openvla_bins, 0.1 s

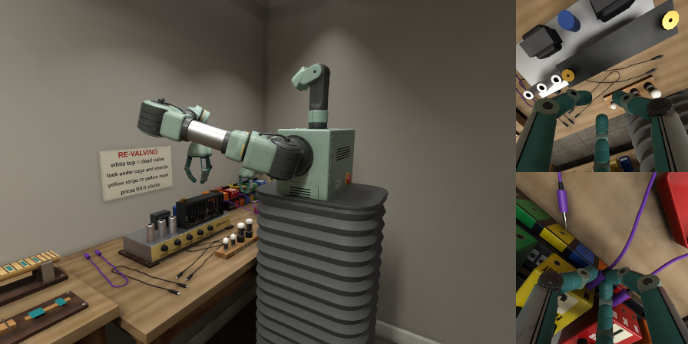R -70 117 1614, -5 98 18, -34 16 -93, 8, tips 0 -15 145, 8 8 144, -3 8 142. L -227 28 1083, -1 99 17, 52 -14 84, 31, tips 0 24 147, 20 -12 146, -20 -12 146. Base. Camera 482, 1 -98 -17

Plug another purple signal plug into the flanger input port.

128 128 128 128 128 128 19 128 127 128 129 129 128 127 128 128 128 128 128 128 128 128 57 128 128 128 128 128 128 128 128 128 128 128 128
